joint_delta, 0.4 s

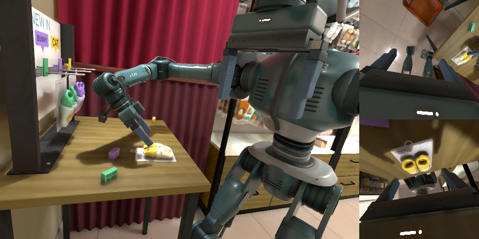R joints 84 56 -97 85 -58 102 56, 380 -286 71, -60 30 -74, -44 -90 0, 110. L joints 115 28 -90 98 114 -98 72, 417 81 274, 0 0 -100, 0 -100 0, 110. Torso joints 335. Base. Camera 688 231 304, -62 -74 -26, -78 61 14

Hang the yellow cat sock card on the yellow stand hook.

R485486499477524513493500 B500500500
